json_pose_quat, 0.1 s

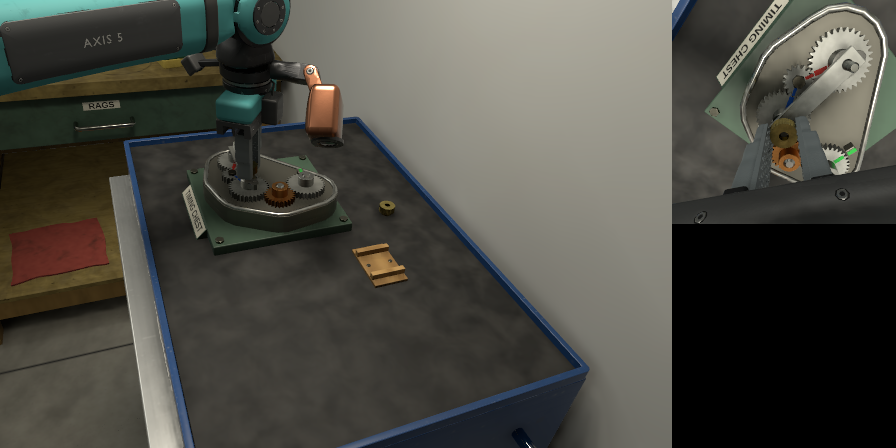R 608 84 1052, 1 0 -100, 75 66 1, 24. Camera 271 -518 1467, 52 61 -60, 80 -60 8
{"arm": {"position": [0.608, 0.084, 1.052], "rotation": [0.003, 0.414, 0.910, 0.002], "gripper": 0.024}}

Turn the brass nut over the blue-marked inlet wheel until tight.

{"arm": {"rotation": [-0.001, 0.655, 0.756, 0.000], "gripper": 0.000}}
